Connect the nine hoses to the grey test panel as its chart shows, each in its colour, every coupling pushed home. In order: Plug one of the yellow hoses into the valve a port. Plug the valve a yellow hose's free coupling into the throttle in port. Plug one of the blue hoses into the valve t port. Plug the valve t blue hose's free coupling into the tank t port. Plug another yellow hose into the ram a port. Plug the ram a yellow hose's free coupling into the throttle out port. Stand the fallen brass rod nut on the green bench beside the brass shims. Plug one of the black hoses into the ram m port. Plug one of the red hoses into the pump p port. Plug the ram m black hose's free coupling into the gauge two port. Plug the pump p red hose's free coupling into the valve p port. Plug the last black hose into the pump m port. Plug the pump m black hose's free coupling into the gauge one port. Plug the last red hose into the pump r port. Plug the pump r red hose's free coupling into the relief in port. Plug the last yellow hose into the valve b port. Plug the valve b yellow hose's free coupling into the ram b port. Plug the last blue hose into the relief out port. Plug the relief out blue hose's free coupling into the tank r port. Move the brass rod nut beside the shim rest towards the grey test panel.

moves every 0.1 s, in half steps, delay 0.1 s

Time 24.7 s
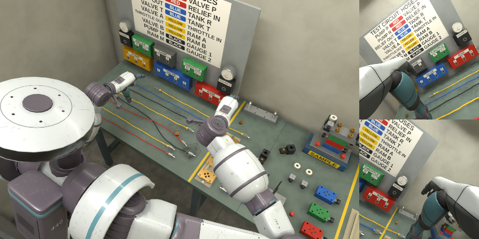C554 R555735433528586542548450572085t521486652i522629653m508554593e580714287 L450760491528587542452550428085t521514652i522371653m508446593e360805395

hold
Re498508502
Re494524503
Re492536501
Re488544504
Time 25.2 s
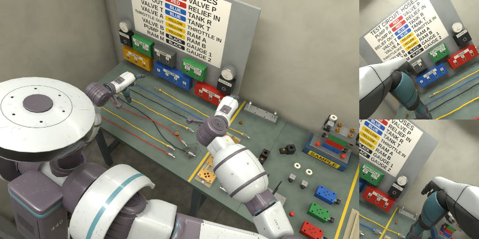C554 R556735433528586542548450572085t521486652i522629653m508554593e580716288 L450760491528587542452550428085t521514652i522371653m508446593e360805396

Re487548506
R500500500e487548506
Re485550508
Re483552509
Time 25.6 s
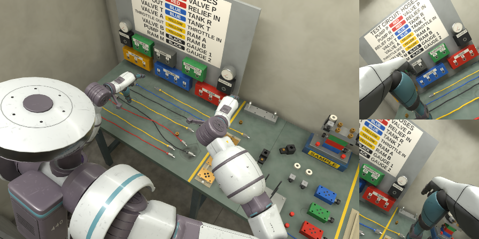C554 R556735433527587542548450572085t521486652i522629653m508554593e577726288 L450760491528587542452550428085t521514652i522371653m508446593e360805396

Re480556511
Re476558514
Re476560514
Re472562517 L500500500
